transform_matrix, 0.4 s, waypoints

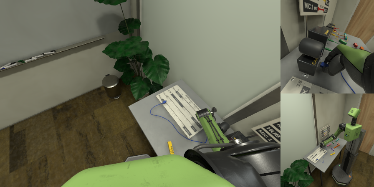R 242 -513 36, 7 -30 -95, -94 -33 3, 10, tips 19 33 125, 23 60 126, 5 57 124, -10 43 56. Base. Head -9 57. Camera 119 -11 845, 53 -8 -84, -15 -99 0
matrix: 0.327 -0.942 0.073 0.242 -0.894 -0.333 -0.298 -0.513 0.306 0.032 -0.952 0.036; gripper: 0.010; thumb: 0.019 0.033 0.125; index: 0.023 0.060 0.126; middle: 0.005 0.057 0.124; ring: -0.010 0.043 0.056
base: 0.000 0.000 0.000
head: -0.150 1.000

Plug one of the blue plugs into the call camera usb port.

matrix: 0.469 -0.879 0.091 0.231 -0.851 -0.477 -0.222 -0.490 0.238 0.026 -0.971 0.035; gripper: 0.000; thumb: 0.015 0.051 0.118; index: 0.022 0.049 0.122; middle: 0.005 0.050 0.121
head: -0.148 1.000
